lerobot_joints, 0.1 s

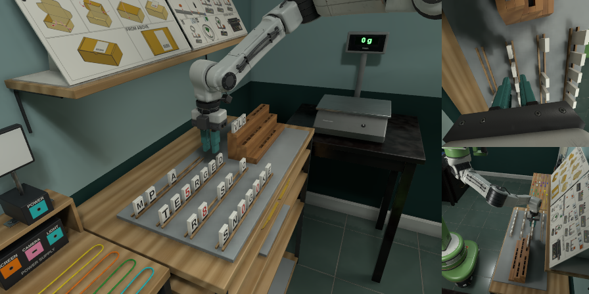R joints 49 89 -121 104 80 -60 -24, 833 -68 112, 0 0 -100, -99 12 0, 21. Torso joints 550. Base. Camera 511 657 520, 33 -83 -46, -94 -35 -4
{"j1.pos": 48.6, "j2.pos": 88.9, "j3.pos": -121.0, "j4.pos": 104.4, "j5.pos": 80.3, "j6.pos": -60.4, "j7.pos": -24.3, "grip.pos": 22, "t1.pos": 550.0, "forward.pos": 0.0, "left.pos": 0.0, "turn_left.pos": 0.0}

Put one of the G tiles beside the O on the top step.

{"j1.pos": 44.1, "j2.pos": 86.3, "j3.pos": -122.2, "j4.pos": 101.7, "j5.pos": 78.4, "j6.pos": -59.4, "j7.pos": -21.1, "grip.pos": 22, "t1.pos": 550.4, "forward.pos": 0.0, "left.pos": 0.0, "turn_left.pos": 0.0}
